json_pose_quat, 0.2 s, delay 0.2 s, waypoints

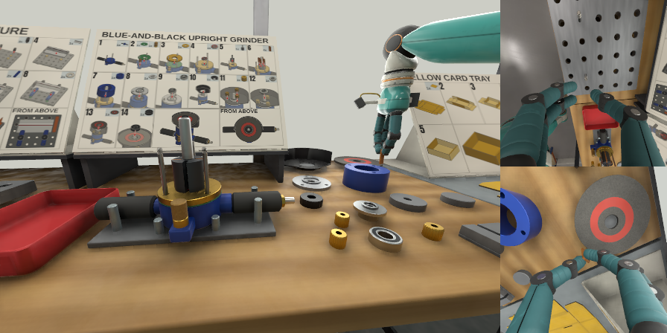R 605 -403 64, -2 -2 -100, 89 -45 -1, 24, tips 0 -5 144, 12 8 144, -12 64 147. L 372 452 195, 0 0 -100, 98 -17 0, 19, tips 0 19 145, 12 -18 146, -12 -18 147. Base. Head -6 16. Camera 190 -10 147, 96 -10 -27, -11 -99 0
{"right": {"position": [0.605, -0.403, 0.064], "rotation": [0.001, 0.850, 0.526, -0.015], "gripper": 0.024, "thumb": [0.000, -0.005, 0.144], "index": [0.012, 0.008, 0.144], "middle": [-0.012, 0.064, 0.147]}, "left": {"position": [0.372, 0.452, 0.195], "rotation": [0.001, 0.766, 0.643, 0.002], "gripper": 0.019, "thumb": [0.000, 0.019, 0.145], "index": [0.012, -0.018, 0.146], "middle": [-0.012, -0.018, 0.147]}, "base": [0.000, 0.000, 0.000], "head": [-0.107, 0.276]}

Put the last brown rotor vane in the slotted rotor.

{"right": {"position": [0.603, -0.403, 0.068], "rotation": [-0.001, 0.851, 0.526, -0.003], "gripper": 0.010, "thumb": [0.000, -0.002, 0.142], "index": [0.012, 0.004, 0.143], "middle": [-0.012, 0.063, 0.147]}, "left": {"rotation": [0.000, 0.769, 0.640, 0.001], "thumb": [0.000, 0.020, 0.145], "index": [0.012, -0.019, 0.146]}}
